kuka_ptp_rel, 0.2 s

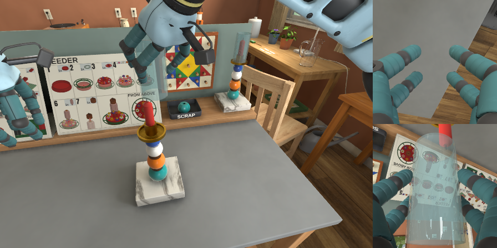R joints 123 30 -77 94 100 -85 -53, 483 -18 386, 50 33 -80, -56 83 0, 47, tips 19 -31 130, 19 32 131, -19 31 131, -19 -30 131. L joints 136 46 -105 94 -58 107 -114, 432 219 306, 0 0 -100, -95 -30 0, 31, tips 18 24 131, 19 -23 131, -19 -23 131, -19 23 131. Torso joints 571. Base. Head -11 38. Camera 138 -16 504, 77 -16 -61, -20 -98 0

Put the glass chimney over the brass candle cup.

R: PTP_REL {A1 -2.59, A2 1.70, A3 -1.90, A4 5.54, A5 -2.70, A6 3.36, A7 3.02}
R: GRIP(32.7)
L: GRIP(30.3)
